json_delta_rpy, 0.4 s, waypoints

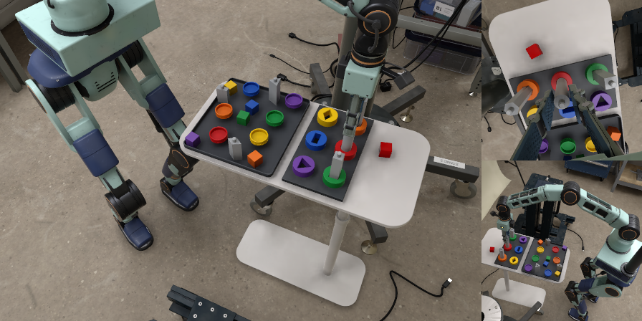R 636 273 822, 0 0 -100, 35 -94 0, 29. Base. Camera 933 -329 1519, -46 40 -79, 71 70 -6

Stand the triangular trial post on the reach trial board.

{"arm": {"position": {"x": 0.1, "y": 0.0, "z": 7.3}, "rotation": {"roll": 0.0, "pitch": 0.4, "yaw": 0.0}, "grip": 0.26}, "base": {"forward": -0.1, "left": -0.1, "turn_left": 0.0}}
